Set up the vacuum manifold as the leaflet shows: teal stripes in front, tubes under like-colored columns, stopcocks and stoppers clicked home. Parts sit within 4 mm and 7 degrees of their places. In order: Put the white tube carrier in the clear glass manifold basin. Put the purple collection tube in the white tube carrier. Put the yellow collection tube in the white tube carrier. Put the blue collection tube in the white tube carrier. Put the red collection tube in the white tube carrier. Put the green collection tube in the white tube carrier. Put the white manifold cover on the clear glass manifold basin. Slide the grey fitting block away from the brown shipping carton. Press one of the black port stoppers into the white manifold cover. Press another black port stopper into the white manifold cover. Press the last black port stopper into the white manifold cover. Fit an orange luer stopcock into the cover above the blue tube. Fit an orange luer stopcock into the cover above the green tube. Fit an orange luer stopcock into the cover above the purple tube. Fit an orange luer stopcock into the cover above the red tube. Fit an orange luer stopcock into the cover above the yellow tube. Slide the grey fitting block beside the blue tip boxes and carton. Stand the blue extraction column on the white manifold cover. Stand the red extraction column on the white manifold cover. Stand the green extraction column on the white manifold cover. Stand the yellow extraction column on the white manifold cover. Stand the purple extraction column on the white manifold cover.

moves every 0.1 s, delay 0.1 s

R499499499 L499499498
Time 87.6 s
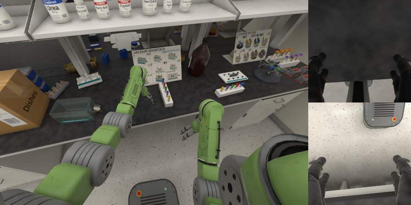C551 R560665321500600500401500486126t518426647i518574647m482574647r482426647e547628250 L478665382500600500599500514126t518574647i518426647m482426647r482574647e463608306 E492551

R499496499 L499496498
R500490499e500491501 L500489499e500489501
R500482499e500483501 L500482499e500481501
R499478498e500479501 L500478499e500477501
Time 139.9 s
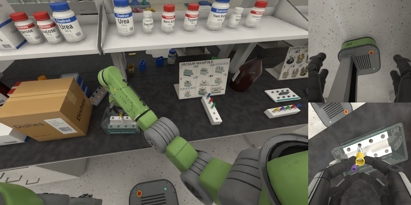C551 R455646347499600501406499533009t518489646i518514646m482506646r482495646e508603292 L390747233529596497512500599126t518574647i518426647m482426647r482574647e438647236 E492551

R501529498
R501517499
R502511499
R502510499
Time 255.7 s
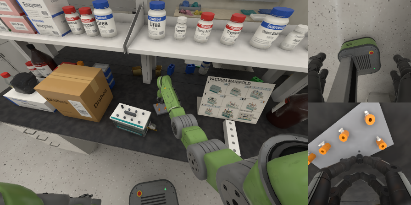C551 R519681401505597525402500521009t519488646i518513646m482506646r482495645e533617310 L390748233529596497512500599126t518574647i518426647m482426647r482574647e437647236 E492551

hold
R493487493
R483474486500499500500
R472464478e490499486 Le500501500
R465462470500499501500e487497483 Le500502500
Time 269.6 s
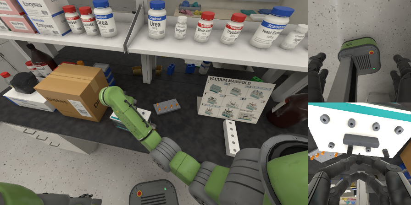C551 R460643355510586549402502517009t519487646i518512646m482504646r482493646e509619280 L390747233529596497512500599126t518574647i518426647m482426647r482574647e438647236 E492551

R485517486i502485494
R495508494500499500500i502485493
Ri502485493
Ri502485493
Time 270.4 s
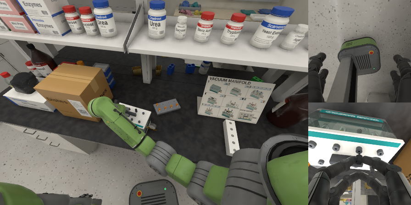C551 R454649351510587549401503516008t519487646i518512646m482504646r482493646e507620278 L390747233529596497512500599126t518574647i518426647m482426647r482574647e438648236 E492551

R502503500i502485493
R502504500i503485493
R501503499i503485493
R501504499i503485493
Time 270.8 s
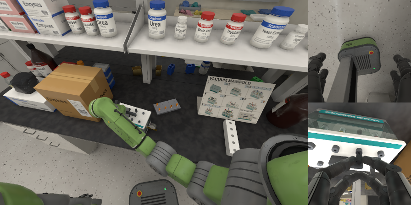C551 R454651351510587549401503516008t519487646i518512646m482504646r482493646e508621278 L390747233529596497512500599126t518574647i518426647m482426647r482574647e438648236 E492551

R501504499i503485493
Ri503485493
R501500499i503485494
Ri503485494
Rt499511495i503485493
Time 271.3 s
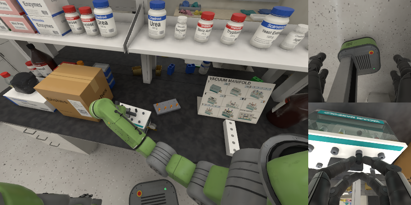C551 R454652351510587549401503516009t519487646i518512646m482504646r482493646e508621278 L390747233529596497512500599126t518574647i518426647m482426647r482574647e438648236 E492551

R502500499t499515493i503479489m500480488r500520489
R502501499t500522489i503469482m500470480r500530481
R501502500t500523488i503468481m500469479r500531480
R501505500i503468481m500469479r500532480
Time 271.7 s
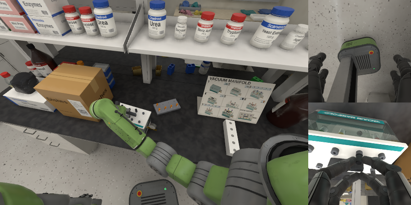C551 R454652351510586549401503516007t518488646i518511646m482503645r482494645e508622278 L390747233529596497512500599126t518574647i518426647m482426647r482574647e438648236 E492551

R502508501i503469481
R502511501i503469481
R502514502i503469482
R502515502i503469482
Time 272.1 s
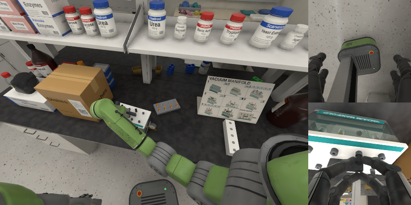C551 R454653352510586550401502516007t517487646i518510645m482503645r482494645e508622279 L390747233529596497512500599126t518574647i518426647m482426647r482574647e437648237 E492551

R502515502
hold
hold
R502509501
R502504500
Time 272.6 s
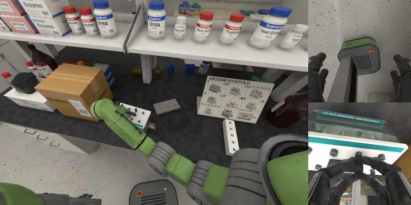C551 R453653352510586549401502516007t517487646i518510645m482503645r482494645e507622279 L389747234529596497512499599126t518574647i518426647m482426647r482574647e437648238 E492551

R502499500
R502496499
R502495499
hold
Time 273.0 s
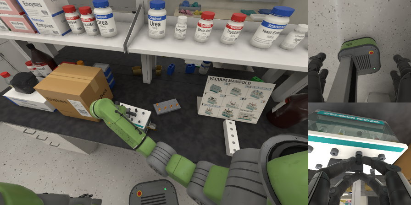C551 R454652351511587549401503516007t518487646i518511645m482503645r482494645e508621278 L390747233529596497512500599126t518574647i518426647m482426647r482574647e438647236 E492551

hold
R501498498
hold
R501500499
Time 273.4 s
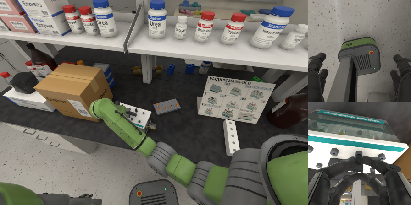C551 R454652351510587549401503516007t518487646i518510645m482503645r482494645e508622278 L390747233529596497512500599126t518574647i518426647m482426647r482574647e438648236 E492551

R501501499t501522489i500471483m500472481r500529482
R501501499t500510496i500486494m500486493r500514493
Rt500499500i500500501m500500501r500500501
Ri500501500m500501500r500499500
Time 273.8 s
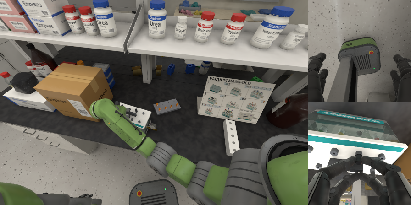C551 R454652351510586549401503516009t518486646i518511646m482504646r482493646e508622278 L390747233529596497512500599126t518574647i518426647m482426647r482574647e438648236 E492551

Rt500499500i500501500m500501500r500499500
Rt500499500i500502499m500501499r500499499
Rt500497499i500503499m500503499r500497499
Rt500493500i500507500m500511500r500491500
Rt500495500i500506501m500512501r500491501
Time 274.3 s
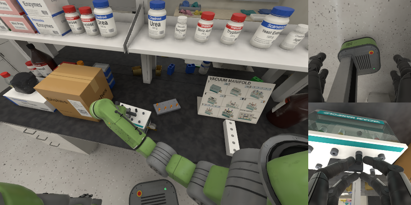C551 R454653351510587549401503516018t518481646i518516645m482509646r482488646e508622278 L390747233529596497512500599126t518574647i518426647m482426647r482574647e438648236 E492551

Rt500498501i500504501m500510501r500492501
Rt501502501i500501501
R501498499t501502500
R501496499
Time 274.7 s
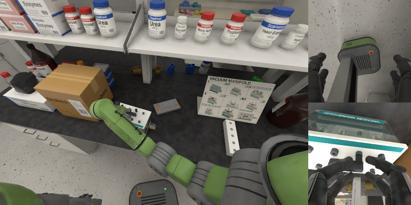C551 R454652351510587549401503516023t519481647i518519647m482519647r482481647e508622278 L390747233529596497512500599126t518574647i518426647m482426647r482574647e438648236 E492551

R501491499
R502486499
R502483499
R502483499
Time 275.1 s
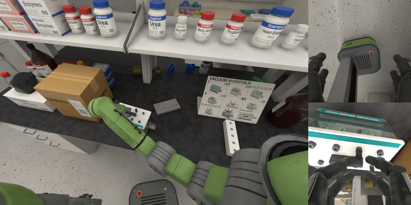C551 R454648351510587549401502516022t519481646i518519647m482519647r482481647e507620278 L390747233529596497512500599126t518574647i518426647m482426647r482574647e438648236 E492551

R501487499
hold
hold
hold
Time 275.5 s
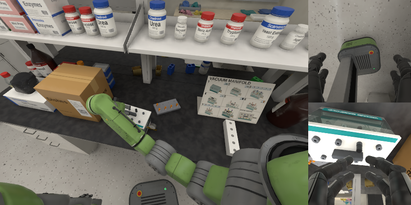C551 R454645351510587549401503516022t519481646i518519647m482519647r482481647e507618279 L390747233529596497512500599126t518574647i518426647m482426647r482574647e438648236 E492551

R512495509499500500500t500499500i500501500m500501500r500499500
R523491519498499501500
R535497530495498502500m500501500e515497515
R543507536494497501500e520499519
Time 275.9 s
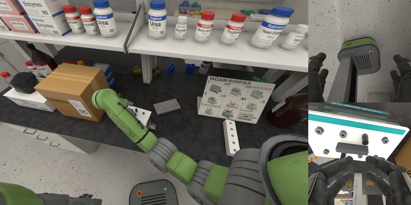C551 R462643358509588546401502515024t519480646i518520647m482520647r482480647e511618283 L390747233529596497512500599126t518574647i518426647m482426647r482574647e438648237 E492551

R547515540493497501500e521501522
R546520540493497501500e520502522
R545522539493497502500
R544525538494497502500
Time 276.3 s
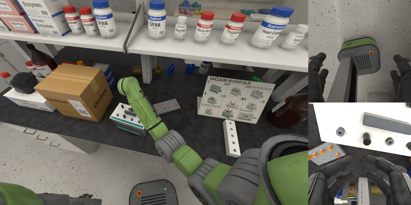C551 R483653376505593535400501510024t519480646i518520647m482520647r482480647e519618291 L390747233529596497512500599126t518574647i518426647m482426647r482574647e438647236 E492551

R543527537494497501500
R543530536494497501500
R541533534495497501500
R538535531496497501500
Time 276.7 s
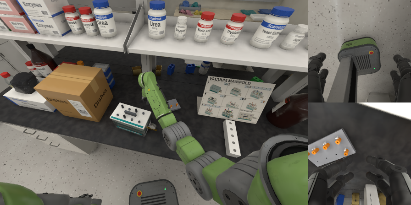C551 R498664390503596528400501506024t519480646i518520647m482520647r482480647e526617302 L390747233529596497512500599126t518574647i518426647m482426647r482574647e438647236 E492551

R530533525498498501500
R521528517
R511517507
R503506501
